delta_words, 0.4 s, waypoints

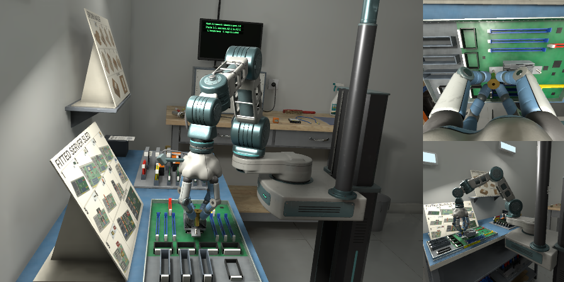R -9 398 925, 0 100 0, 63 0 77, 20, tips 0 -20 157, 20 0 157, 0 19 157, -19 0 157. Base. Camera 486, 1 22 97, 100 -7 0

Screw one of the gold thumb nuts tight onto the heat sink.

R down 1 away 1 tipaway 0 close 15t500511495i480500489m501479488r520500489 B500500500
